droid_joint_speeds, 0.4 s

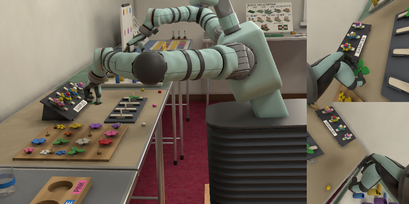R joints 117 98 -81 124 104 -74 68, 548 -265 152, 0 0 -100, 98 18 0, 17, tips 14 18 90, 14 60 91, 6 36 62. L joints 98 71 -71 104 94 -63 45, 628 154 57, 0 0 -100, -83 55 0, 5, tips 15 -26 90, 16 -49 91, 5 -37 53. Torso joints 82. Base. Camera 205 1478 453, 15 -95 -28, -99 -14 -4

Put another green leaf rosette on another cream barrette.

[0.00, 0.00, 0.00, 0.00, 0.00, 0.00, 0.00, 0.79, 0.000, 0.000, 0.000, 0.000, 0.000, 0.000, 0.000, 0.000, 0.000, 0.20, -0.36, -0.12, 0.44, -0.41, -0.39, 1.15, 1.00, 0.000, 0.000, 0.000, 0.000, 0.000, 0.000, 0.000, 0.000, 0.000, 0.000, 0.000, 0.000, 0.000]
